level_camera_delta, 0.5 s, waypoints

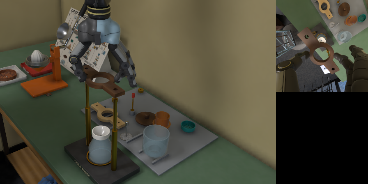R -85 432 810, 1 100 0, 100 -1 3, 77, tips 0 -52 176, 30 95 176, 0 49 178, -30 95 177. Base. Camera 771, 3 51 86, 100 -6 0

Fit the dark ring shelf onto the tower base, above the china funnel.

R500518501500500497485t500512499i500500500m500482497r500501500 B500500500
